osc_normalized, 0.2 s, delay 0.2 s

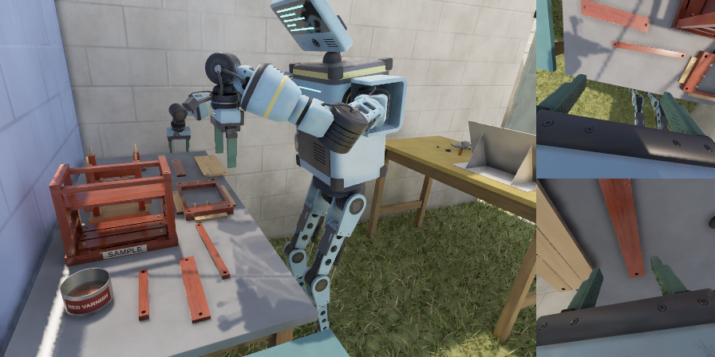R 546 -523 923, 0 -26 -97, 100 -1 0, 71. L 528 342 1158, 0 0 -100, 0 -100 0, 110. Base. Camera 718 1080 1402, -36 -86 -37, -93 37 4

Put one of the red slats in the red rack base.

[0.012, 0.005, -0.042, 0.000, 0.007, -0.001, -0.29, 0.000, 0.000, 0.000, 0.000, 0.000, 0.000, -1.00, 0.000, 0.000, 0.000]
